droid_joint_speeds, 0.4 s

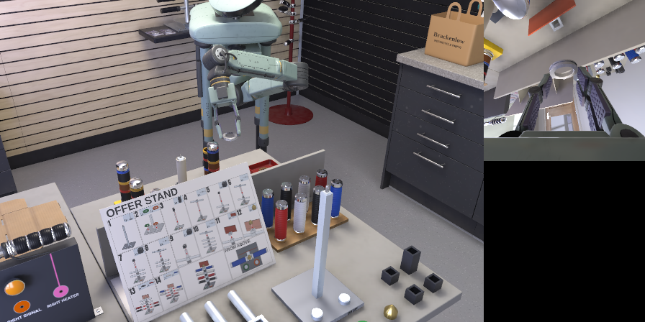R joints -42 114 65 99 99 97 124, 798 -76 265, 62 12 -78, -1 99 14, 44. Torso joints 530. Base. Camera 2117 -148 918, -86 7 -50, 9 100 -1

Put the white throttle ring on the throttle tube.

[0.00, 0.00, 0.00, 0.00, 0.00, 0.00, 0.00, 0.66, 0.000, -0.031, -0.198, 0.175]
